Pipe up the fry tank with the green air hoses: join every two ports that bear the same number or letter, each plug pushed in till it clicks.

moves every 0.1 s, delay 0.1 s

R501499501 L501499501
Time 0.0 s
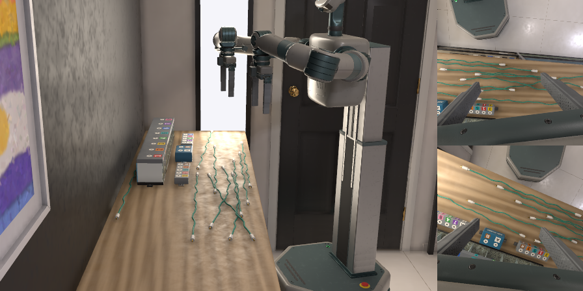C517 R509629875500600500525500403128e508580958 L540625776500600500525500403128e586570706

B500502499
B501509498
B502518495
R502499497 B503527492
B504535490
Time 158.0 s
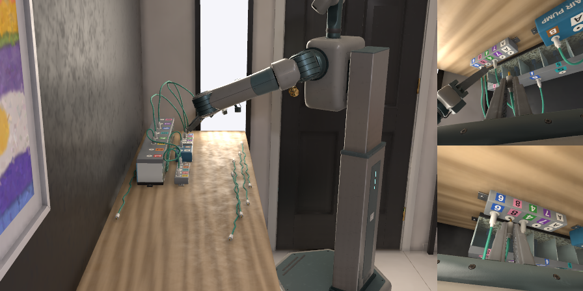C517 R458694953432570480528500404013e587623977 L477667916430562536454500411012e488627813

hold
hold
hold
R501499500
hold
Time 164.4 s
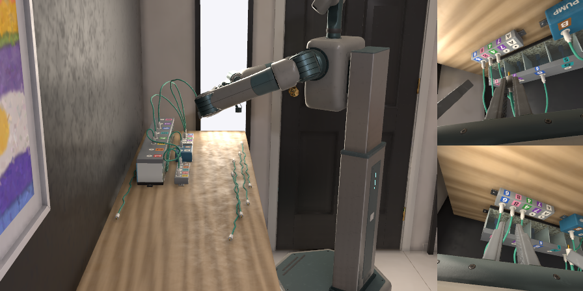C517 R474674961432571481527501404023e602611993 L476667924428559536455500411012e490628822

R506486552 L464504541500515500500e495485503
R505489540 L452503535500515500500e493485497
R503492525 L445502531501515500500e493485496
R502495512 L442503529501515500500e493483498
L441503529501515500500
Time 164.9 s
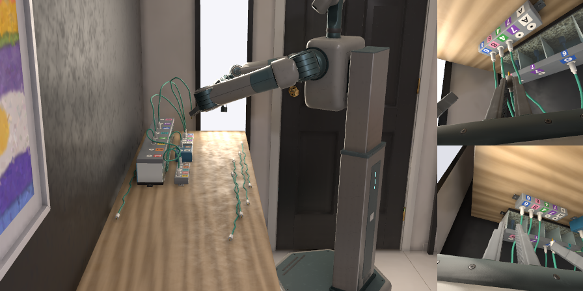C517 R477669980432571480528500404023e607608996 L462669941436560548439499421012e488623825

L442503528501514500500
L444502526501512500500
L448502524501509500500
L453503520e505489529
L458503518
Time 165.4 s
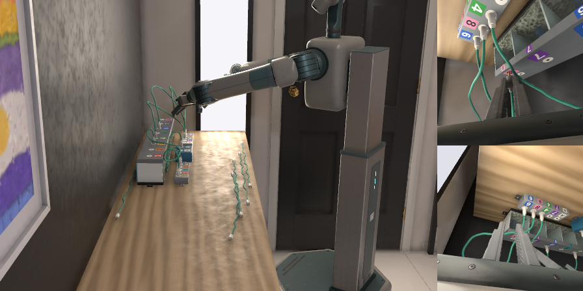C517 R477668982432571481527500404023e607608996 L439671952446560559426500433012e487617829

L465503514
L474502510
L484501506
L492500502
hold
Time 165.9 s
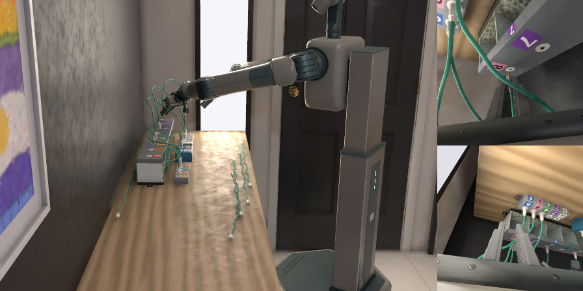C517 R477668982432571481527500404023e607608996 L425673958447559561425500434012e489614838

hold
hold
hold
hold
hold
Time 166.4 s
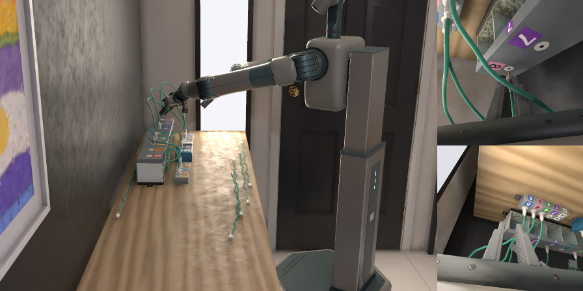C517 R477668982432571481527500404023e607608996 L424673959447559561425500434012e490614839

R500499498 L501499498
hold
L501498497
hold
hold
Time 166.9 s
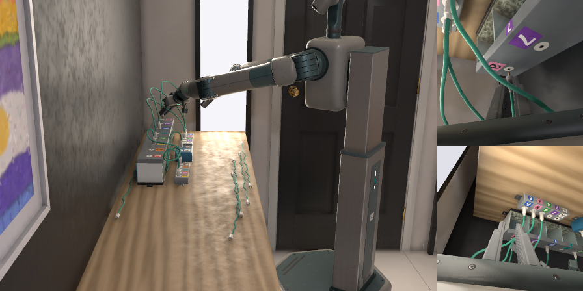C517 R476668982432571481527500404023e607608996 L424673959447559561425500434012e490614839

hold
L501499499
hold
L501501499
L501503499
L501505499500501500500
L501505499
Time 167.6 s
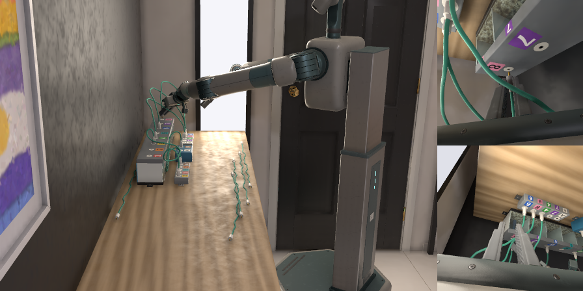C517 R476668982432571481527500404023e607608996 L424673959447559561425500434012e490615839

L501505499
L501506498499500500500
L501506498
L501505498499499499500
hold
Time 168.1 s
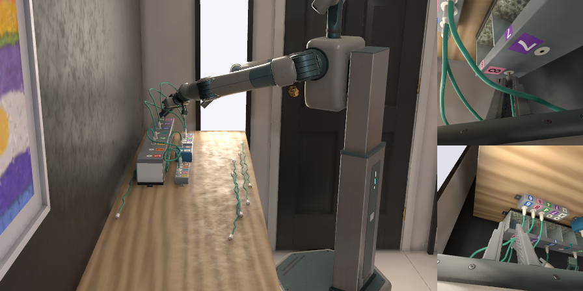C517 R477668981432571481527500404023e607608996 L424675959447560561424499435012e490616840

hold
hold
L501508497499500499500
L501513497498500499500
L500517496497500498500
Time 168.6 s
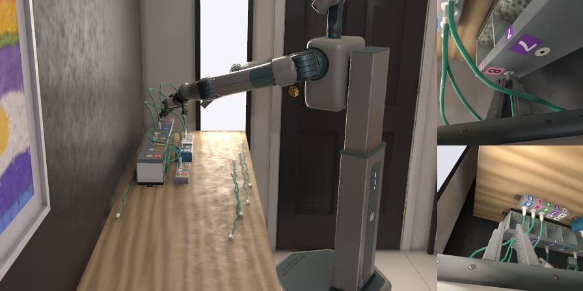C517 R477668982432571481527500404023e607608996 L424676959448560561424500435012e491616840

L500519495497499498500
L500523495496499497500
L500527494495499497500
L499531493494499496500
L499532493494498496500
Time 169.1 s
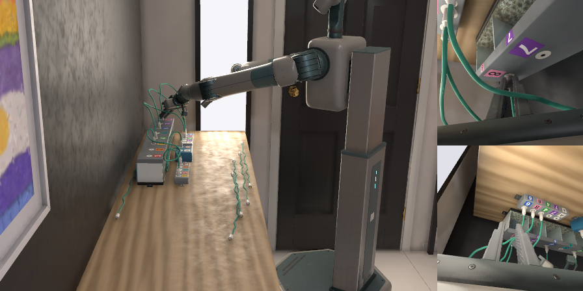C517 R477668981432571481527500404023e607608996 L424678959448560560424500435013e492617842

L499531492494498495500
L499529493494498496500
L500523494495499497500e504501508
L500515495497499498500
L501507497499500499500
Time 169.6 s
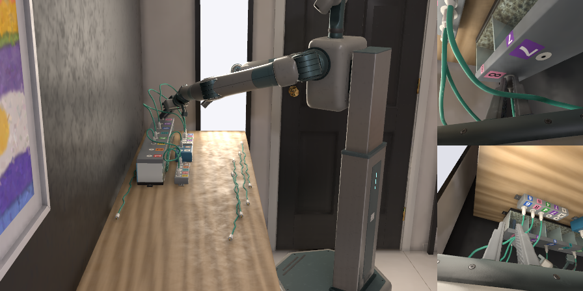C517 R477668981432570481527500404023e606609995 L424678959448560560424500434012e492617843

L501500498500500500500
L501498499500500501500
hold
hold
hold
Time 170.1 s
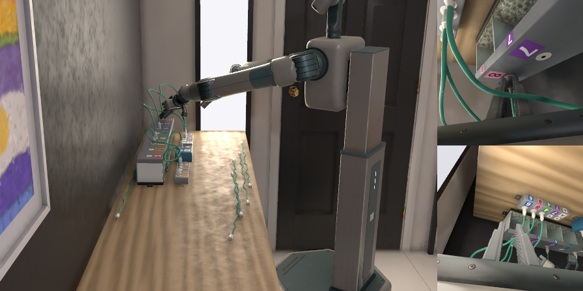C517 R476669982432571481527500404023e607608996 L424678959448560560424500435012e491616841

hold
hold
R507501497501499498500 L501498499501500500510
R514503495501497495500 L502498498
R526507492503495490500 L503496496
R536510489505492485500 L506495493500500500500
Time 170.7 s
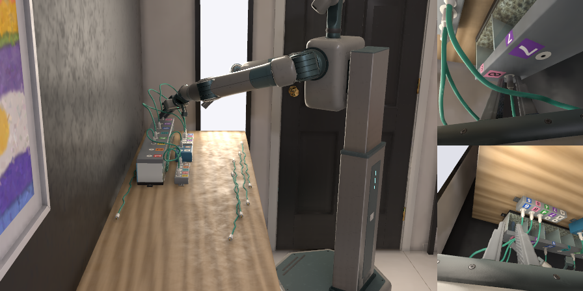C517 R479669981434573480529500404023e608608996 L424677959448560561424500435022e491616840

R545512487507490481500e499483503 L511490489
R549513485508489480500e499480503 L518486486498501499500
R552513485508488479500 L532485487496505497500
R553514486509488479500 L545486489493509495500e489479484
R554514487510488479500 L559488493489513492500
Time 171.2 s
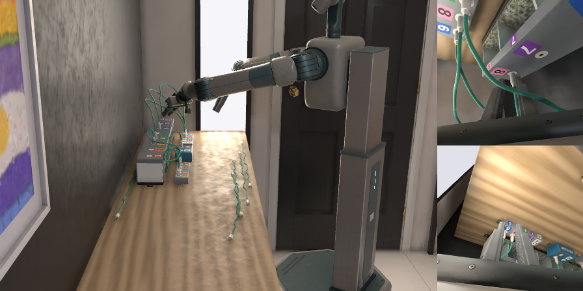C517 R497674976457588481542500409023e609601998 L431673955450562561423500437022e488615834

R554513488511488479500 L568490495486515491500
R553513488511489479500 L574490497484517490500
R553512489512489480500 L576491497483518490500
R553512488512488480500 L577491496482518490500e501473518
R552511489513488481500e488489496 L576491494482518491500e503474521
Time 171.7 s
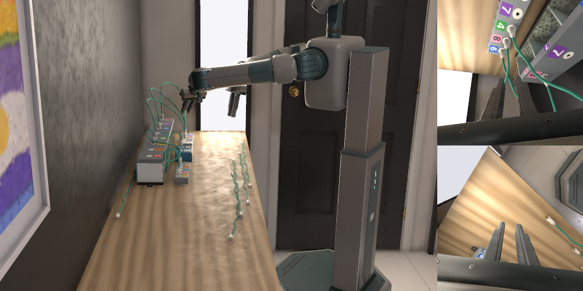C517 R518680972486599491556500417023e609596999 L458669954471578555411499454022e485604832

R552511489514488481500e485490494 L575491488482519493500e503475519
R552510490515488482500e484492493 L572494480481519494500
R551509490515488482500e483495492 L561497465481519494500
R551509490515489483500e483496492 L549499452480518495500
R549510490516489483500 L532501437480518496500
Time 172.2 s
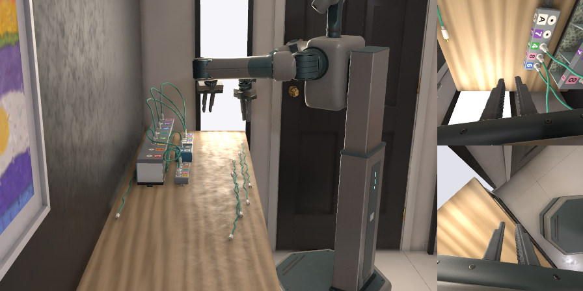C517 R539685968511599511569500428023e605591997 L486667947490592539402499478022e485594837

R547512491517489484500 L518500428480518497500
R543515493517488484500 L508500422480518498500
R539519494518488485500 L504499420480518499500
R536521495518489486500 L502499419480518500500e492485470
R532521495517490488500 L501500419480518501500e493486472
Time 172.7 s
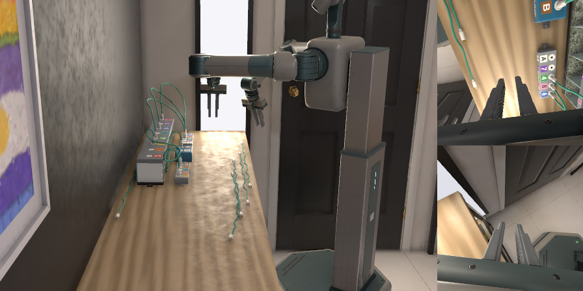C517 R555690966526590534579500439023e596593993 L492667921499599517400499500022e482589827

R525517497514491490500 L500499419480518502500e495486474
R518512497510493493500 L500499419480518503500e496485474
R511507498 L500499419480517504500
L499499420480517505500
L498499422481518506500
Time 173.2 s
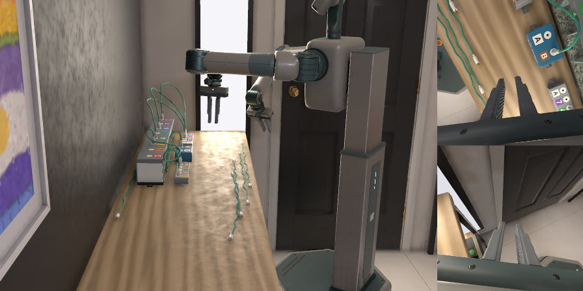C517 R565697965532578553586500449023e588599986 L492668886496599488404499528022e479582814

R501499500 L497503427481518507500
L496515441482518508500
L496529457482517509500
L495543474482517510500e502521532
L495552486483517511500
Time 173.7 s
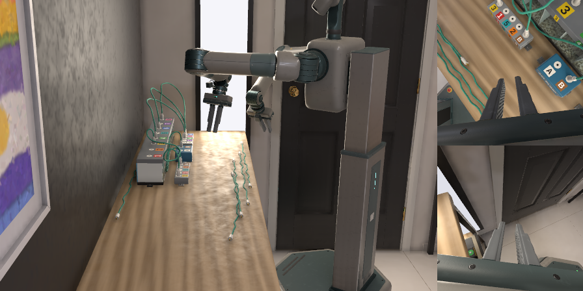C517 R565697964532578554586500449023e587600986 L491673861480592467414499550022e479582807

L495556493484518511500
L495554496486517511500
L496544498489514510500
L497532499493510508500
L499518499
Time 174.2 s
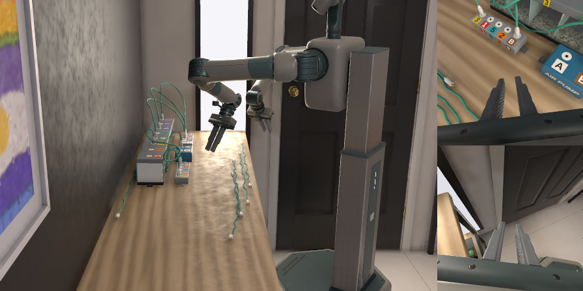C517 R565697965532578554586500449023e587599986 L489694859459580456427501568022e481595824

hold
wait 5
R501500500 L501499500
hold
hold
B499502502
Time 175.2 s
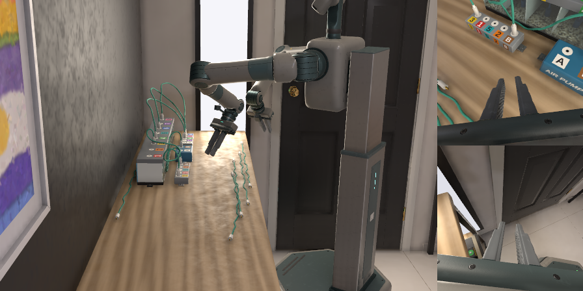C517 R565697965532578554586500449023e587600986 L488698859455578456429500571022e483598827

L500499500 B497508508
R501499499 B493518517
R500498497501500500500 B488528526
B484536534
R500497495 B481544541
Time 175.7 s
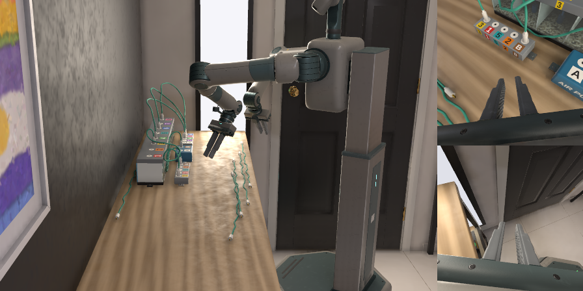C517 R559698955529578555588500453023e579600976 L486697846457577453426500567022e482598813

B478550548
B476555553
B474558557
B472561559
B471562561
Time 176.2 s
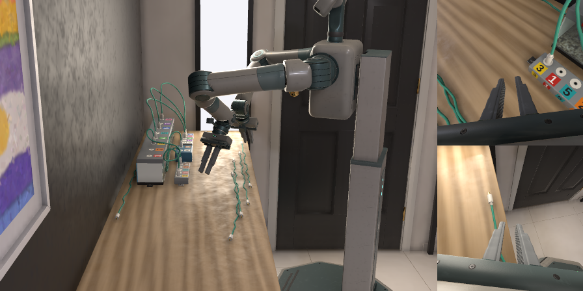C517 R535698909519578560595500470023e552600934 L484697788467578447415500553022e486598756

L502499499 B471562561
B472560559
B474557555
B477553551
B480547546
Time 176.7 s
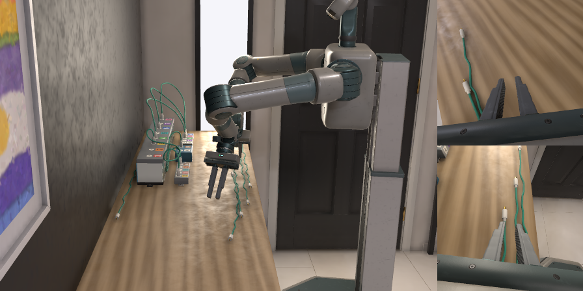C517 R519697849505578563600500491023e530600878 L496698720479578441406500533022e505598690

B483540539
B486532531
B490524523
B494515515
hold
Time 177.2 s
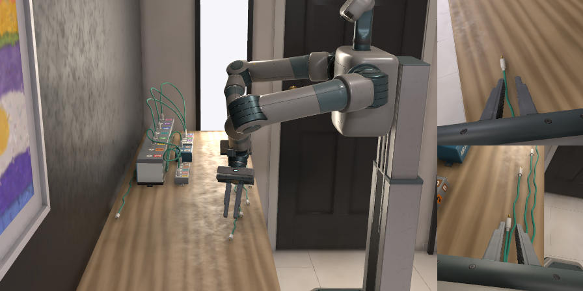C517 R516697812497578563600500505023e523600842 L511698681487578439402500520022e523598652

hold
hold
hold
hold
R502499500501500500497 L502500497
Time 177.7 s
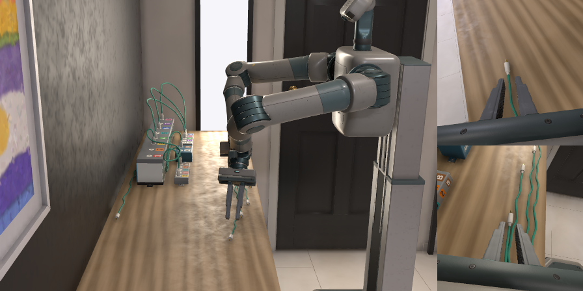C517 R516698810496578562600500506023e522600840 L512698679488578438402500519022e525598650

R501503510504500500500 L500502493499500500500
R500509521507500501500 L499505488497500501500
R499513527508500501500 L498510478495499501500
R499515526508499501500 L497514470493499501500
R499515519 L498515468493499501500
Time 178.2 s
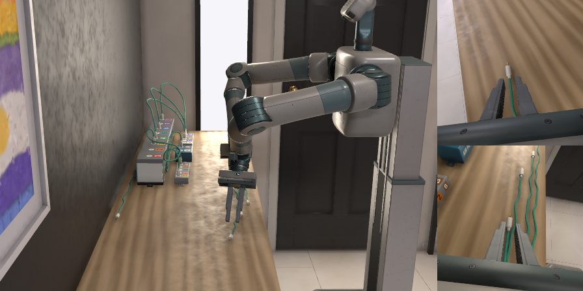C517 R516699814496575566600500506020e523602839 L512699676488577437402500519022e525599649

R498513511 L498515472494499501500
R494509505 L499514481
R491505502501500500500 L499513489498500501500
R491503500 L500511495
R492504499 L500508498
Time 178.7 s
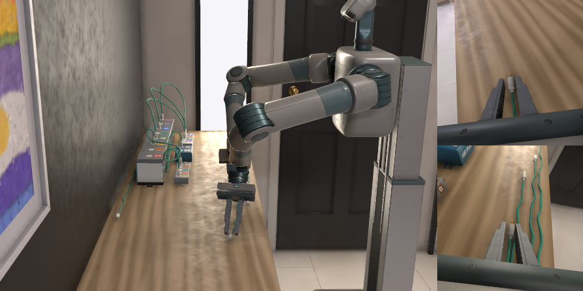C517 R514705820495571571600500507020e523605839 L510706665488571431402500517022e527604647

R495507499 L500505499
R498509500
R499509500
hold
hold
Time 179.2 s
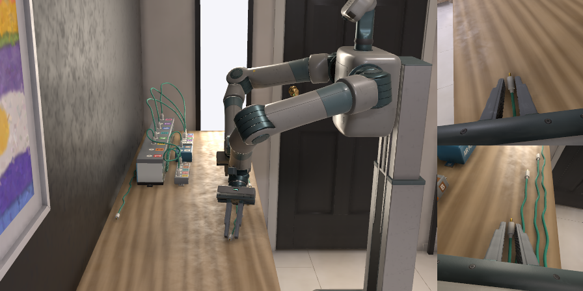C517 R512707820496570571600500507020e523607838 L510707665488571430402500518022e527605647

hold
R501499499500500500481 L501501500500500500478
hold
hold
hold
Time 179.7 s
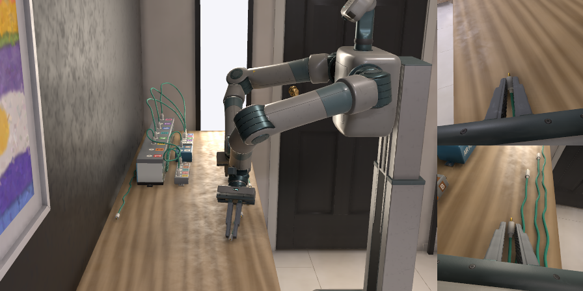C517 R512708820495570571600500507020e523607838 L510707665488570430402500517012e527606647

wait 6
R500499500
hold
hold
hold
R501495499499500500500 L501497501502500500500
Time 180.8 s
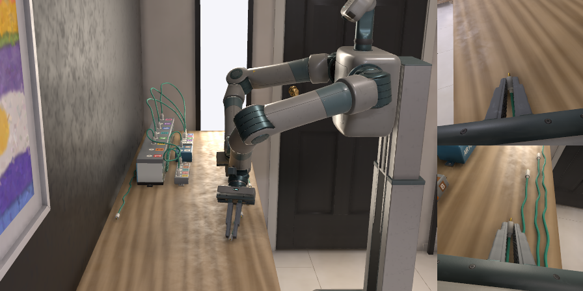C517 R512707820495570571600500507013e523607838 L510707665488570430402500517012e527606647

R501489498497500500500 L501491502504500500500
R501479496490500500500 L502481504510500498500
R502471495483500500500e509468538 L502470505516500497500e512468464
R502461495478500499500 L502461506521500496500e518458452
R502457494476500498500 L503456506524500496500
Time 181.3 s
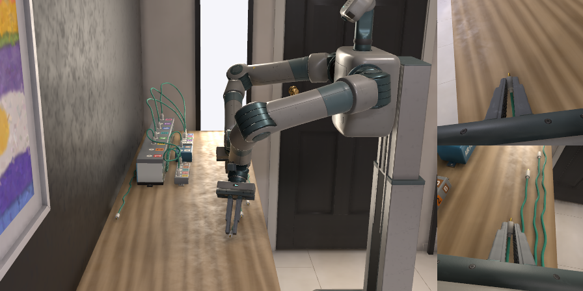C517 R512703819495576565600500507013e524602844 L510703666489576437402500518012e529600641

R502458493477500498500 L503457507523500496500
R501463493478500499500 L502462507522500496500
R501467493480500499500 L501467507520500496500
R501470494482500499500 L501470506518500496500
R501476495486500499500 L502476506514500497500
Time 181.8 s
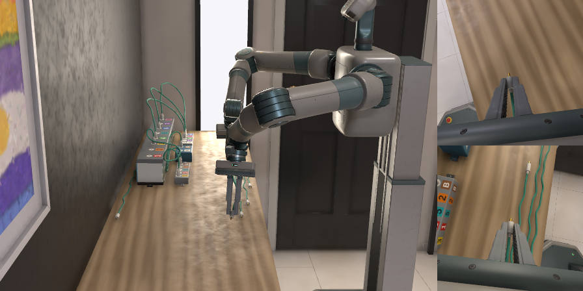C517 R512687816497593538600500507013e534588865 L511687668493593463402500518012e540586621

R501482496489500499500 L502482504510500498500
L502490503506500499500
L501495501
R501498499
hold
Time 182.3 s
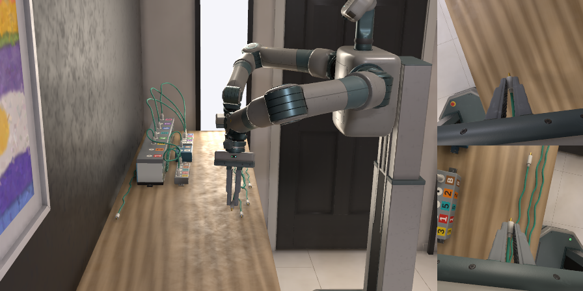C517 R512680815498597524600500507013e540584873 L511681670496597477402500518012e546583614

hold
hold
hold
B500499500
B501493500
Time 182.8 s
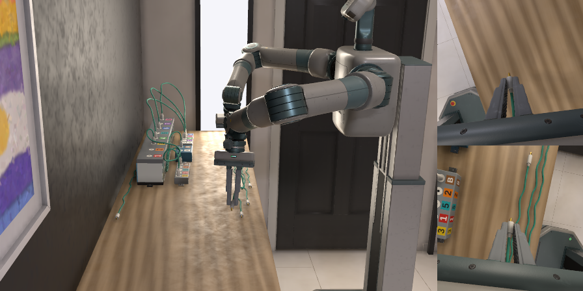C517 R512680814498597524600500507013e540584873 L511681670496597477402500518012e546583613

B503483500
B506471500
B508461500
B510451500
B511443500
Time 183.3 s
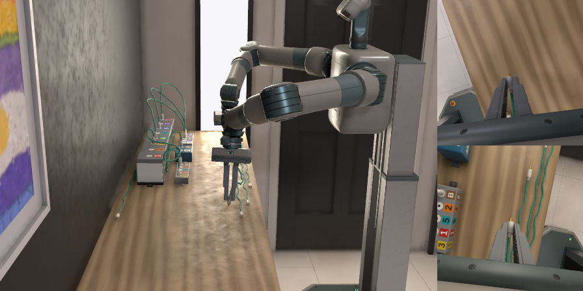C517 R509680828498597524600500507013e538584884 L508681683496597477402500518012e544583625

B512438500
B512437500
B512436500
B511438500
B511442500
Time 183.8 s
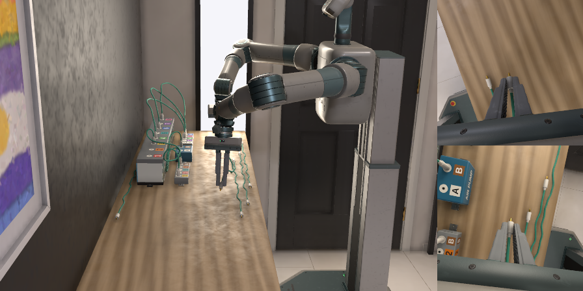C517 R502680862498597524600500507013e531584917 L501681717496597477402500518012e537583657

B510449500
B509457500
B506467500
B504478500
B502490500
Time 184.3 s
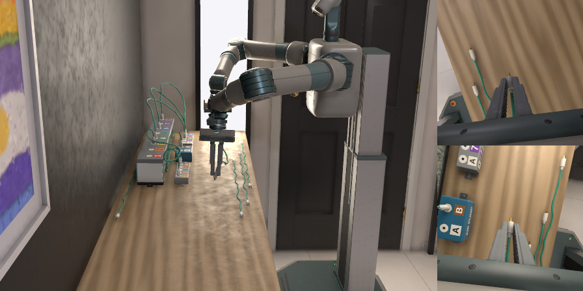C517 R497681885499597523600500507013e525584943 L497680740496597477402500517012e532583683

hold
hold
hold
hold
hold
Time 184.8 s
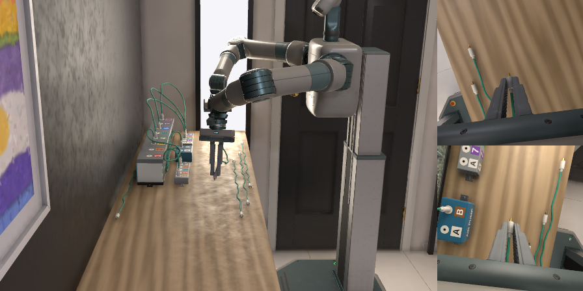C517 R497680886498597524600500507013e525584945 L496681741496597477402500517012e531583685

hold
hold
hold
hold
R499497500499502500500 L501498503502498500500
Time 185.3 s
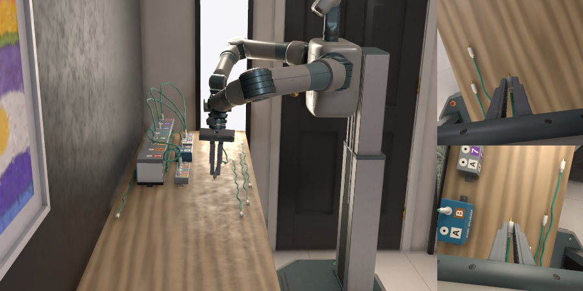C517 R497680887498597524600500507013e525584945 L496681742496597477402500517012e531583686

R497496502497505500500 L500497508503496500500
R493493504493510500500 L499496515506492499500
R489490505490515501500 L499495522508488499500
R485488506487518501500 L498494528510485499500
R484486507486520502500 L498493532512483500500
